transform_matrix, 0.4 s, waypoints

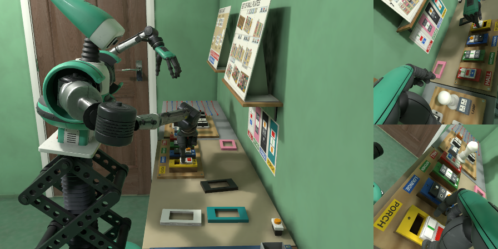R 393 -89 68, -1 2 -100, -1 100 2, 30, tips 15 15 125, 15 76 125, 7 46 63, -10 43 56, -22 42 51. L 320 369 302, 2 0 -100, -71 70 -1, 96, tips 15 12 123, 21 -106 124, 4 -106 125, -13 -107 122, -28 -104 102. Base. Camera 369 -1270 546, 3 96 -29, 100 -3 0
right matrix: -1.000 -0.008 -0.006 0.393 -0.009 1.000 0.020 -0.089 0.006 0.020 -1.000 0.068; gripper: 0.030; thumb: 0.015 0.015 0.125; index: 0.015 0.076 0.125; middle: 0.007 0.046 0.063; ring: -0.010 0.043 0.056; little: -0.022 0.042 0.051
left matrix: -0.703 -0.711 0.020 0.320 -0.711 0.703 0.005 0.369 -0.017 -0.011 -1.000 0.302; gripper: 0.096; thumb: 0.015 0.012 0.123; index: 0.021 -0.106 0.124; middle: 0.004 -0.106 0.125; ring: -0.013 -0.107 0.122; little: -0.028 -0.104 0.102
base: 0.000 0.000 0.000

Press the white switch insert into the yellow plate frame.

right matrix: -1.000 -0.009 -0.005 0.394 -0.008 0.998 -0.055 -0.115 0.005 -0.055 -0.998 0.081; gripper: 0.042; thumb: 0.015 0.008 0.125; index: 0.015 0.085 0.125; middle: 0.007 0.044 0.072; ring: -0.010 0.040 0.064; little: -0.022 0.040 0.057
